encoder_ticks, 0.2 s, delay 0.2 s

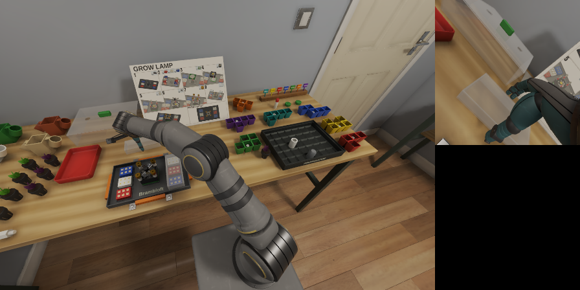R joints -26 46 20 59 -45 50 54, 579 333 28, 0 0 -100, 100 7 0, 75, tips 12 -4 105, 18 83 105, 3 83 105. Torso joints 398. Base. Camera 16 139 549, 65 -18 -74, -26 -96 0
1750,2576,2275,2723,1537,2621,2661,75,12,-4,105,18,83,105,3,83,105,398,0,0,2048

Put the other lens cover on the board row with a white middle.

1752,2580,2279,2715,1542,2627,2654,67,12,1,105,18,77,105,3,76,105,398,0,0,2048
